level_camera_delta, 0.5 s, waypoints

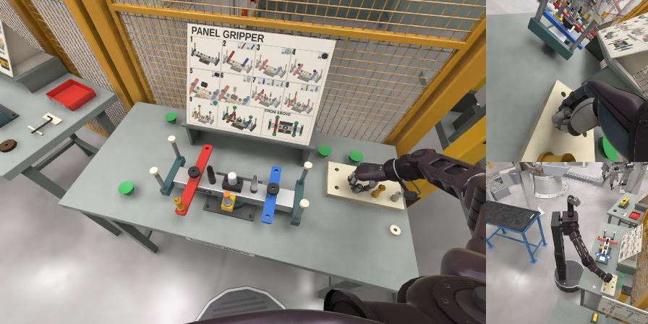R 372 651 353, 0 100 0, -91 0 41, 12, tips 13 23 105, 20 48 106, 5 48 105, -9 34 55, -18 33 50. Base. Head -8 55. Camera 691, 0 82 57, 100 0 0

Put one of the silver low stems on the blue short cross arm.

R497456504500500500488t501516496i499494497m499493497r500500497l501501497 B500500500 E501500
